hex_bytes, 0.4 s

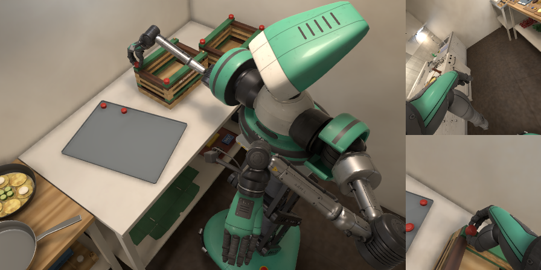R -340 1062 1319, -3 100 -3, -79 -1 62, 18, tips 15 31 123, 23 65 125, 6 64 124, -10 43 56, -22 42 51. L 55 793 341, 1 100 -1, 33 0 94, 96, tips 15 12 123, 21 -106 124, 4 -106 125, -13 -107 122, -28 -104 102. Base. Camera 1244, -2 77 63, 100 3 0

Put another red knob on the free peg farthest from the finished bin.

7FD80E823800800800F687F48078027FC80180C80D7FC800800800800800800800800800800800800800000800800800800800800800800800800800800800800800800800800
